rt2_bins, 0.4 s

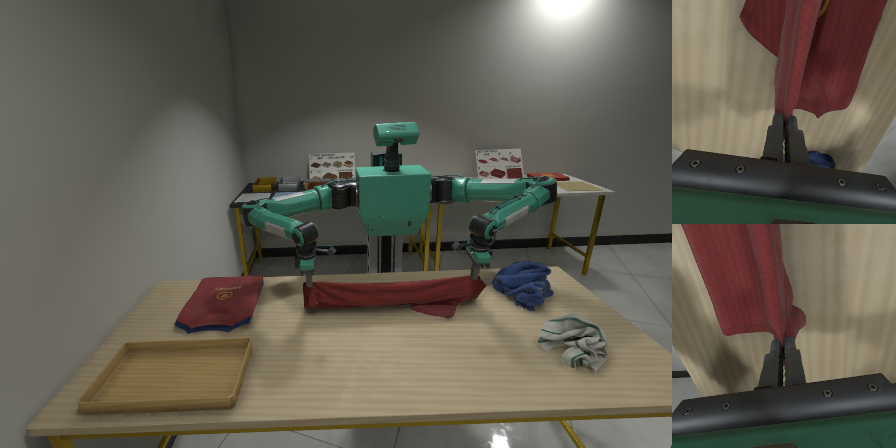R 515 -379 138, -14 1 -99, 99 0 -14, 4. L 513 234 137, -14 0 -99, -99 0 14, 4. Base. Camera 1680 -289 797, -94 1 -35, 3 100 -3

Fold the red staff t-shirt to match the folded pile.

0 156 128 99 128 136 128 255 155 128 100 128 137 128 255 128 128 128
